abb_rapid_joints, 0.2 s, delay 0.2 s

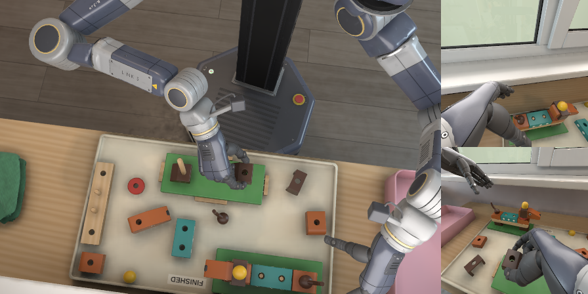R joints 30 71 -91 113 43 -55 91, 423 83 141, -13 58 -81, 98 21 -1, 25, tips 15 19 124, 16 72 125, 6 45 63, -10 42 56, -22 42 51. L joints 62 65 -52 93 65 -77 45, 573 301 241, 19 -54 -82, -94 -34 1, 96, tips 15 12 123, 21 -106 124, 4 -106 125, -13 -107 122, -28 -104 102. Torso joints 457. Base. Camera 645 103 1053, -27 -9 -96, -33 94 0
T_ROB_R: MoveAbsJ [29.9,71.4,-90.8,112.9,43.3,-55.3,90.7], vmax, fine, tool0;
T_ROB_R: g_MoveTo 24.7;
T_ROB_R: Set_thumb [15.0,18.8,124.3];
T_ROB_R: Set_index [15.7,71.9,125.2];
T_ROB_R: Set_middle [6.3,45.1,62.8];
T_ROB_R: Set_ring [-9.7,42.1,56.0];
T_ROB_R: Set_little [-22.0,41.7,51.1];
T_ROB_L: MoveAbsJ [62.2,65.4,-51.6,92.8,65.3,-76.9,45.4], vmax, fine, tool0;
T_ROB_L: g_MoveTo 96.0;
T_ROB_L: Set_thumb [15.0,12.0,123.1];
T_ROB_L: Set_index [21.1,-105.7,124.2];
T_ROB_L: Set_middle [4.0,-106.2,125.3];
T_ROB_L: Set_ring [-12.5,-106.9,121.5];
T_ROB_L: Set_little [-28.1,-104.4,102.2];
Set_torso [457.0];
Set_base [0.0,0.0,0.0];

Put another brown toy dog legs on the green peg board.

T_ROB_R: MoveAbsJ [30.2,70.3,-91.7,112.5,41.9,-54.7,90.6], vmax, fine, tool0;
T_ROB_R: g_MoveTo 9.4;
T_ROB_R: Set_thumb [17.2,42.1,118.3];
T_ROB_R: Set_index [18.1,50.7,119.3];
T_ROB_R: Set_middle [6.3,44.4,62.6];
T_ROB_R: Set_ring [-9.8,42.2,55.7];
T_ROB_R: Set_little [-21.4,40.9,51.2];
